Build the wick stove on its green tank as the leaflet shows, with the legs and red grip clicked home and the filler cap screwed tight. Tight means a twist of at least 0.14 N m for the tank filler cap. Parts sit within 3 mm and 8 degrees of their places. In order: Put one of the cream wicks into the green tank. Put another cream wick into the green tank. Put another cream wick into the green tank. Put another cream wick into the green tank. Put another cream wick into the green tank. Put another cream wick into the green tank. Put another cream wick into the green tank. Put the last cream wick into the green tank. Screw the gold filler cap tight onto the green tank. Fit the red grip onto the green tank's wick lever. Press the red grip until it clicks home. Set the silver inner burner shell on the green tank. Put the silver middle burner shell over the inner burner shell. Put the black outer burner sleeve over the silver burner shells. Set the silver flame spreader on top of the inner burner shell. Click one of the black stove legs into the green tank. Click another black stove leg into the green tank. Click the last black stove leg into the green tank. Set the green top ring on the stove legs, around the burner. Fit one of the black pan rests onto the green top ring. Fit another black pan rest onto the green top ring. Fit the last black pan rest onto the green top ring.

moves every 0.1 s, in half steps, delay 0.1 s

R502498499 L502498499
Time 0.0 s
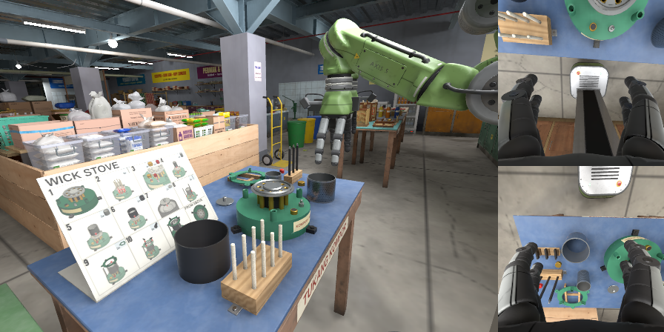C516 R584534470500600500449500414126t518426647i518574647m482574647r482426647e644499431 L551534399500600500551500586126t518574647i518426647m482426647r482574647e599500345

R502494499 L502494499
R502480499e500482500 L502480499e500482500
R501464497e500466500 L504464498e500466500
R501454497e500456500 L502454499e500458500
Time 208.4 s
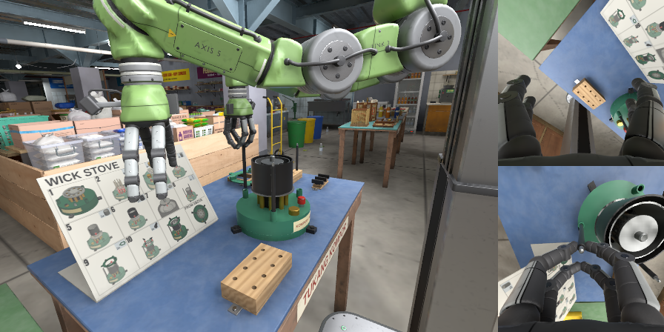C516 R489537451500600500583500445007t519490646i518512646m482504646r482494646e565492451 L458530347500600500480500598126t518583641i518418642m482418642r482583642e532486361

R503508501498500505500i501485493
R504518503i501485493
R503522501i502485493
R503526501i502485493
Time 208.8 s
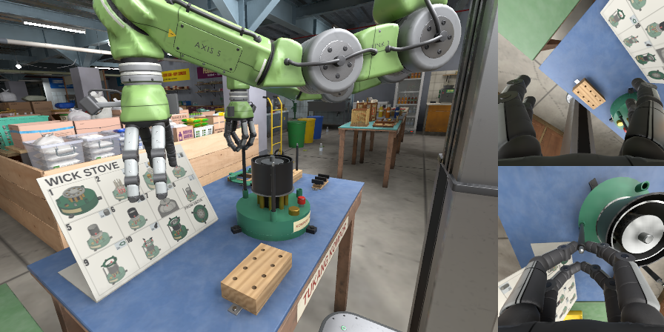C516 R489540451498600499583502445007t519490646i518512646m482504646r482494646e566494451 L458530347500600500480500598126t518583641i518418642m482418642r482583642e532486361

R503526501i502485494
R503528501i502485494
R503520501i502485494
R504510500i502485493
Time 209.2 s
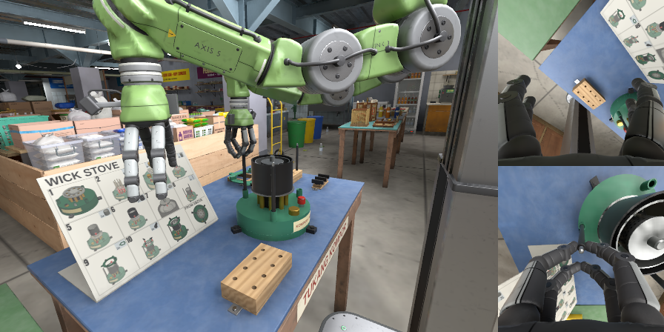C516 R489546451498600499583502445007t519490646i518512646m482504646r482494646e567497451 L458530347500600500480500598126t518583641i518418642m482418642r482583642e532486361

Ri502485493
Ri502485493
Rt499511495i502485494
Rt500505498i501492497m500492496r500508497
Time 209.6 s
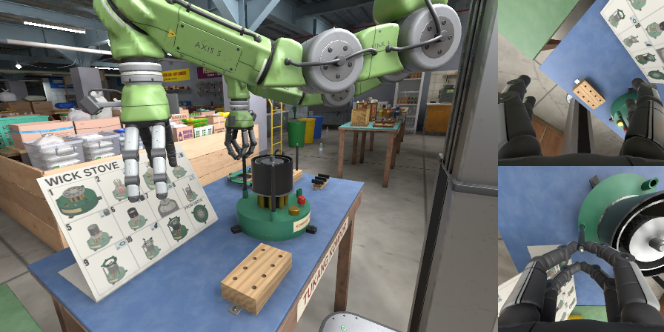C516 R489547451497600499583502445007t519490646i518512646m482504646r482494646e567497451 L459530347500600500480500598126t518583641i518418642m482418642r482583642e532486361

Rt501500500i500499500m500499500r500501500
Rt501499500i500501500m500501500r500499500
Rt500499500i500502500m500501500r500499500
Rt500498499m500502499r500498499
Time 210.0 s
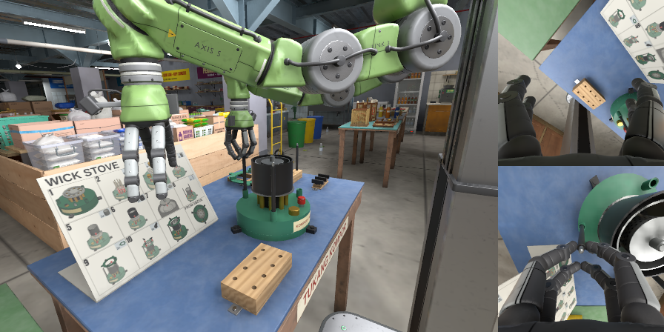C516 R489547451498600500583502445010t519488647i518514646m482506647r482492647e567497451 L458530347500600500480500598126t518583641i518418642m482418642r482583642e532486361

Rt500497500i500502500m500502500r500498500
Rt500492500i500508500m500512500r500490500
Rt500494500m500512500r500490500
Ri500504500m500510500r500492500
Ri500500501
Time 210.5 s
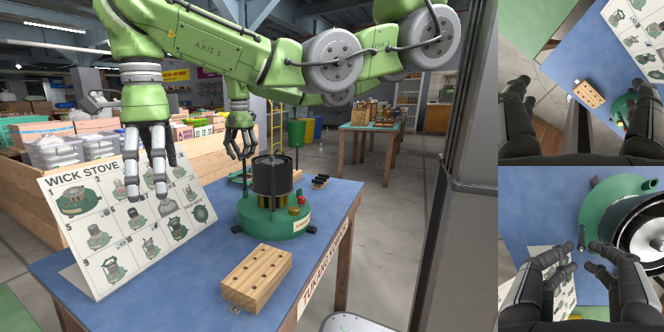C516 R489547451498600499583502445023t519481647i518520646m482515646r482484646e567498451 L458530347500600500480500598126t518583641i518418642m482418642r482583642e532486361

hold
R503500501501500497500
R503500501502500495500i500499500
hold
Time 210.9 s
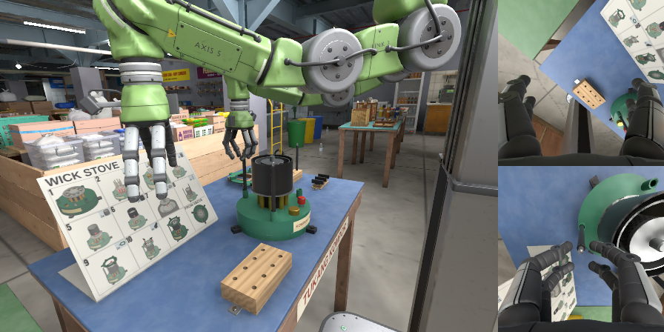C516 R489547451498600500583501445024t519481646i518521647m482520647r482481646e567497451 L458530347500600500480500598126t518583641i518418642m482418642r482583642e532486361

hold
R503498501
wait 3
R504498503
hold
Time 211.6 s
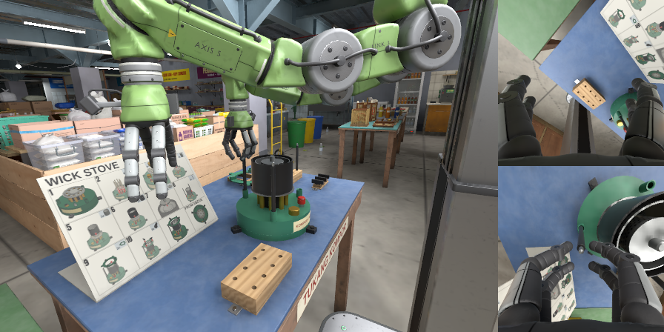C516 R489547451500600500583500445024t519481646i518520647m482520647r482481646e566497451 L458530347500600500480500598126t518583641i518418642m482418642r482583642e532486361

hold
hold
Rt500504500i500494500m500495500r500504500
hold
Rt500504500i500494500m500495500r500504500
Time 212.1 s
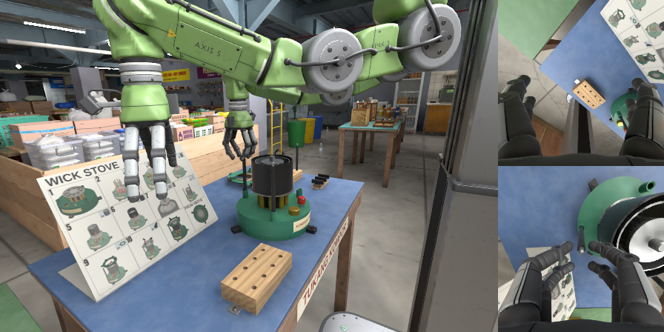C516 R489547452500600500583500445019t519483646i518518647m482518647r482482646e566497451 L458530347500600500480500598126t518583641i518418642m482418642r482583642e532486361

Rt500504500i500494499m500495500r500504500
Rt500504500i500494499m500495500r500504500
Rt500504500i500495500m500495500r500504500
Rt500499500i500500499m500495500r500504500
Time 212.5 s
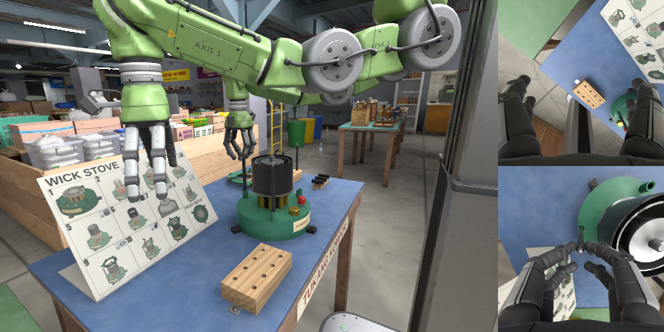C516 R489547452500600500583500445010t519487647i518512647m482512647r482487646e566497451 L458530347500600500480500598126t518583641i518418642m482418642r482583642e532486361

Ri500500499m500495500r500504500
Rm500495500r500504500
Rm500496500r500504500
Rr500505500
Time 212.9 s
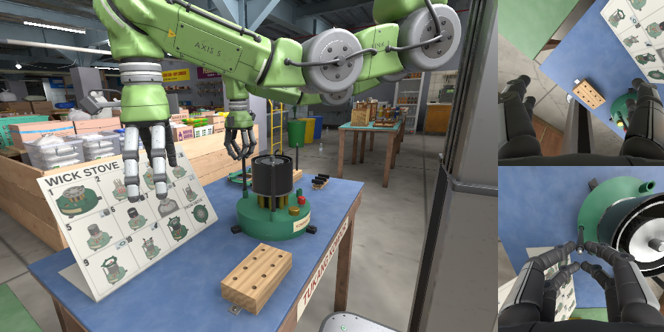C516 R489547452500600500583500445011t519485647i518513646m482506647r482491647e566497451 L458530347500600500480500598126t518583641i518418642m482418642r482583642e532486361

Rt500505498i500493497m500492496r500507497
Rt500515494i500480491m500479488r500519489
Rt499523489i500469483m500468479r500530480
Rt499524488i500468481m500467477r500532479
hold
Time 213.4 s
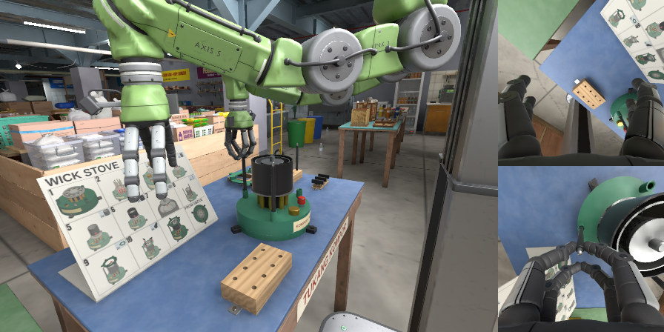C516 R489547452500600500583500445006t518488646i518510645m482504646r482494645e566497451 L458530347500600500480500598126t518583641i518418642m482418642r482583642e532486361

Rt500520490i500471484m500470481r500528483
Rt500513493i500480490m500479488r500520489
Rt500509496i500485494m500484492r500514493
hold
hold
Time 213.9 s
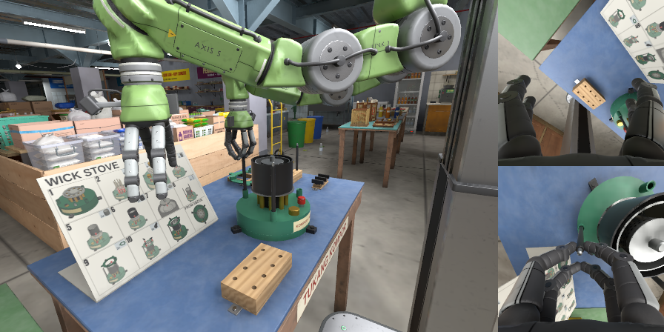C516 R489547452500600500583500445007t518488646i518510646m482504646r482494646e566497451 L458530347500600500480500598126t518583641i518418642m482418642r482583642e532486361

R504500500501500502500
R504502500
R504512500
R503522501
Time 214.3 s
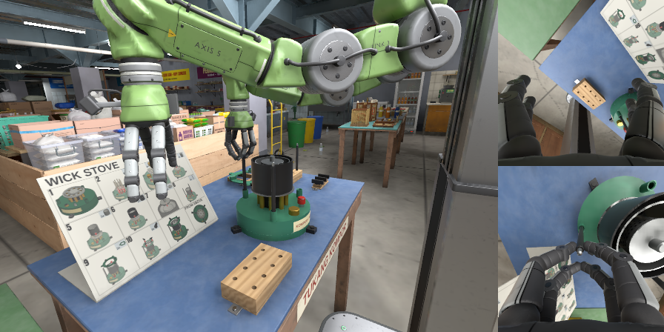C516 R489547452499600501583501445007t518488646i518510646m482504646r482494646e566497451 L458530347500600500480500598126t518583641i518418642m482418642r482583642e532486361

R503522501t501513494i499482491m500481489r500518490
R505518502t501515493i499479490m500477487r500522488
R503494501500500500500t500517492i499478488m500474484r500525485
R503480501t500518491i499475487m500472482r500528483
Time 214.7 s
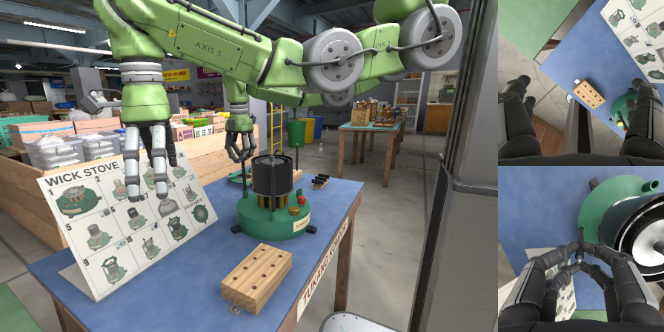C516 R490549452499600501583501445002t519490645i518508644m482504646r482494646e566498451 L459530347500600500480500598126t518583641i518418642m482418642r482583642e532486361

R503480501t500516492i499478488m500473484r500526485
Rt499512493i499478487m500472482r500527483
Rt499514492i500475485m500468479r500531480
Rt499516491i500474483m500467477r500533479
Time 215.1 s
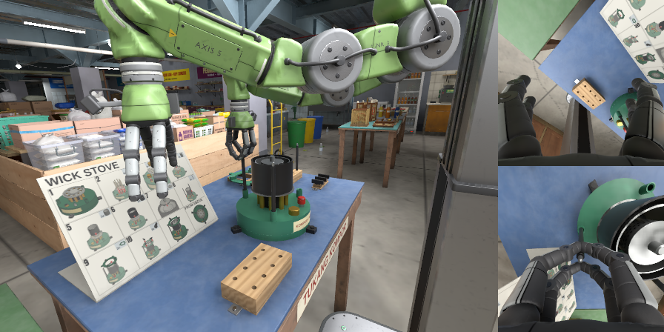C516 R490547452500600501583501445000t519495643i518504643m482504646r482494645e567497451 L459530347500600500480500598126t518583641i518418642m482418642r482583642e532486361

R502498499t499498504i500501503m500500501r500502501
hold
Rt500498502i500499502
Rt500505496i500491495m500486493r500513493
Rt500515491i500479487m500473484r500525485
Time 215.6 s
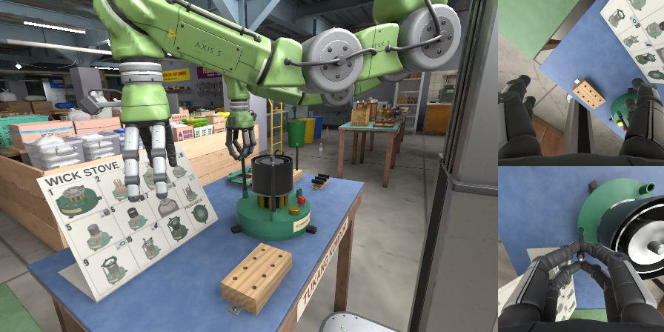C516 R490547452499600501583501445000t519493647i518505646m482506648r482493647e567497451 L458530347500600500480500598126t518583641i518418642m482418642r482583642e532486361

Rt500511494i500484491m500480489r500519490
Rt500501500i500499500m500498499r500503499
Rt500494501i500507502m500507500r500494501
Rt500488501i500513501m500512500r500489500
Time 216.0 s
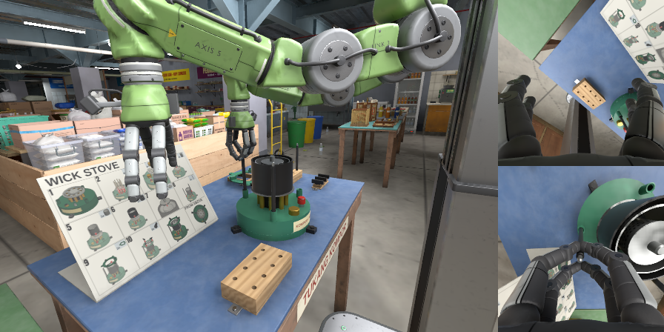C516 R490547452500600501583501445000t519492646i518505646m482507647r482493647e567497451 L458530347500600500480500598126t518583641i518418642m482418642r482583642e532486361

Rt500483501i500518501m500515500r500486500
Rt500490501m500511500
R503500501t500497500i500506500r500494500
Ri500501500m500502500r500498500
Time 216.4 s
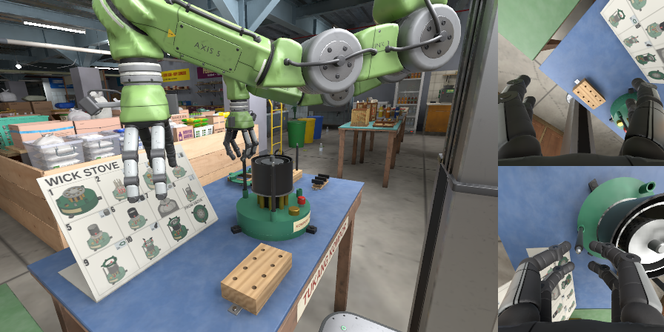C516 R490547452500600501583501445028t519478647i518521647m482520647r482480647e567497451 L458530347500600500480500598126t518583641i518418642m482418642r482583642e532486361

R503498501i500499500
R500496500t500501500
R499496498497500499500t500501500i500499500m500499500r500501500
Ri500499500
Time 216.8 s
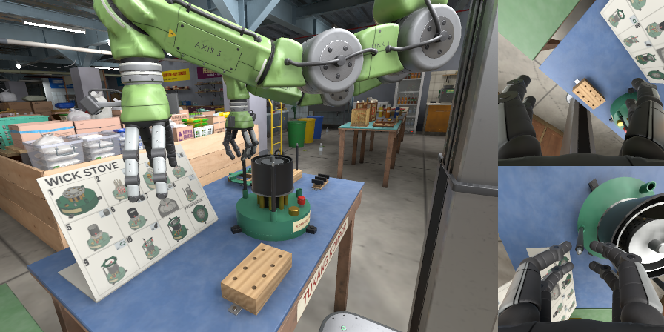C516 R490547452499600501583501445026t519479647i518521647m482521647r482479647e566497451 L458530347500600500480500598126t518583641i518418642m482418642r482583642e532486361

hold
hold
hold
hold
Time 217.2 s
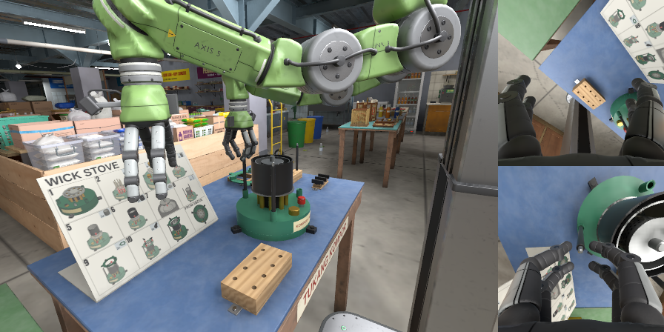C516 R489547451500600500583500445025t519480647i518520646m482520647r482480647e566497451 L458530347500600500480500598126t518583641i518418642m482418642r482583642e532486361

R504498503
hold
hold
hold
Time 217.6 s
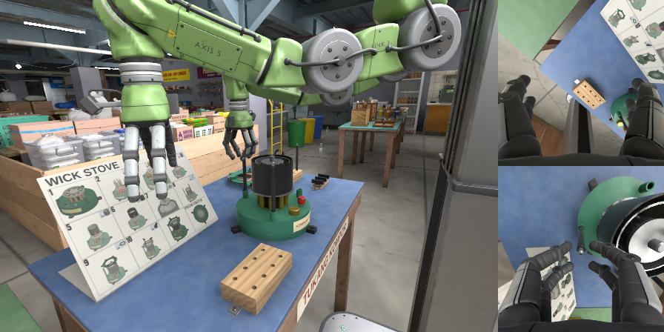C516 R490547452500600500583500445025t519480647i518520646m482520647r482480647e566497451 L458530347500600500480500598126t518583641i518418642m482418642r482583642e532486361

Rt500501500i500499500m500498500r500501500
Rt500505500i500495500m500494500r500505500
hold
Rt500505500i500495500m500494500r500505500
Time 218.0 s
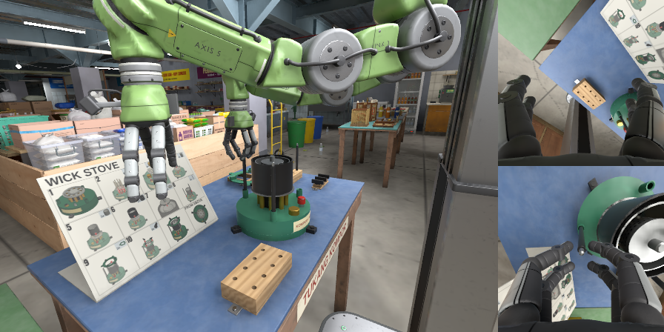C516 R490547452500600500583500445019t519483647i518518647m482517647r482483647e566497451 L458530347500600500480500598126t518583641i518418642m482418642r482583642e532486361

Rt500505500i500495500m500494500r500505500
Rt500505500i500495500m500494500r500505500
Rt500505500i500495500m500494500r500505500
Rt499500500i500500499m500494500r500505500
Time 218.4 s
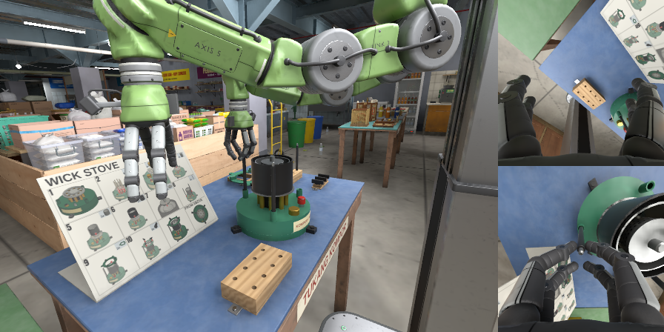C516 R490547452500600500583500445010t519488647i518513647m482510647r482488647e566497451 L458530347500600500480500598126t518583641i518418642m482418642r482583642e532486361

Rr500505500
Rr500505500
Rt500509497i500488496m500490495r500510495
Rt500518492i500475489m500477486r500522487
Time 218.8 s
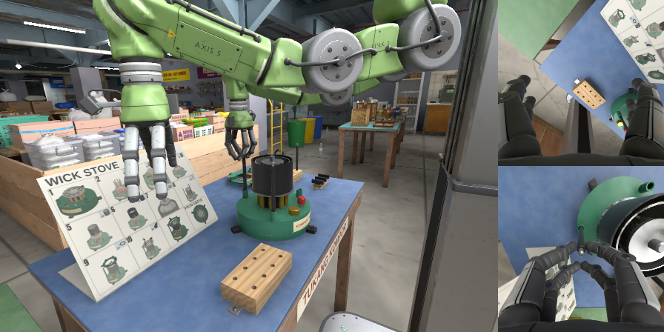C516 R490547452500600500583500445011t518487647i518514646m482506648r482493647e566497451 L458530347500600500480500598126t518583641i518418642m482418642r482583642e532486361

Rt500525486i500465480m500467477r500531478
Rr500531479
Rt500524486m500468478
hold
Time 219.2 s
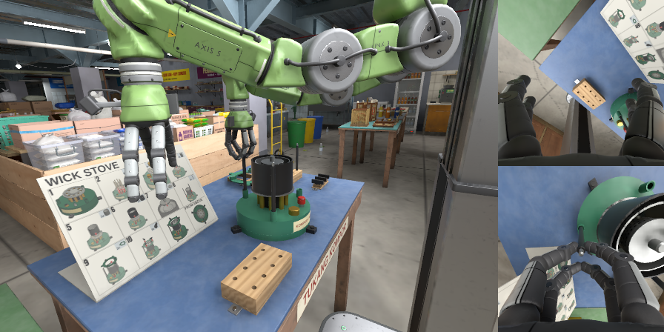C516 R490547452500600500583500445005t518490646i518511646m482504646r482495645e566497451 L458530347500600500480500598126t518583641i518418642m482418642r482583642e532486361

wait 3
R502502504
R502512504
R503520501
R504520500
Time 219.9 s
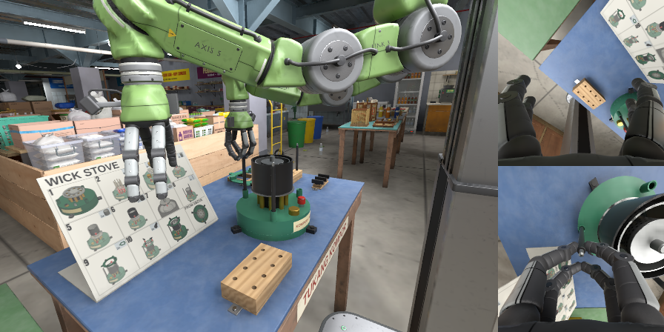C516 R489548452500600500583500445005t518491646i518511646m482504646r482495645e566497451 L459530347500600500480500598126t518583641i518418642m482418642r482583642e532486361

R505518502
R504504503
R505492502
R504492503
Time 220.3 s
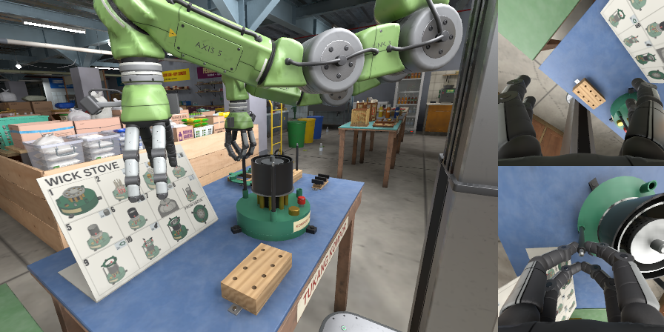C516 R489548452500600500583500445005t518491646i518511646m482504646r482495645e565497451 L459530347500600500480500598126t518583641i518418642m482418642r482583642e532486361

R503492501
Rt501522488
Ri500465479
hold
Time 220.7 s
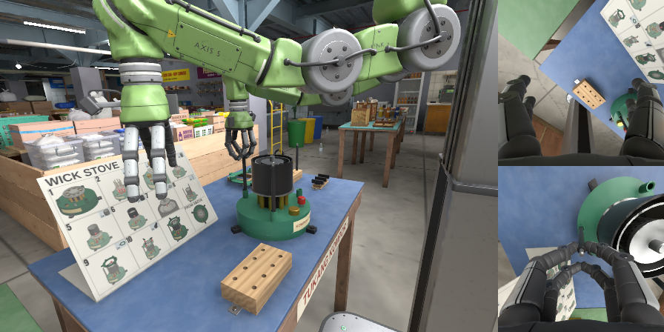C516 R490547452500600500583500445005t519490646i518511646m482504646r482495645e566497451 L458530347500600500480500598126t518583641i518418642m482418642r482583642e532486361

hold
R501492502
R499490503
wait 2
R501490502t500520490i500469483m500472482r500526484
